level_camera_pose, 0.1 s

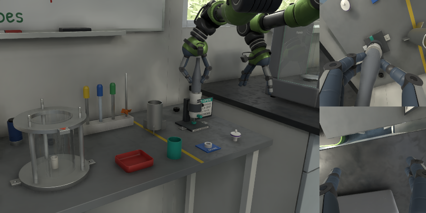R 388 291 1201, 0 100 0, -49 0 87, 126, tips 0 -75 146, 12 74 147, -12 74 147. L 140 251 1122, 10 100 1, -99 10 -4, 23, tips 0 20 144, 12 -20 146, -12 -21 146. Base. Camera 436, 1 31 95, 100 -3 0
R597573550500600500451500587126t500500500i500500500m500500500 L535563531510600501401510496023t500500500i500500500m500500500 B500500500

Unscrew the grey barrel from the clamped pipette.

L535562530511599509423514438008t500461475i500533484m500535483
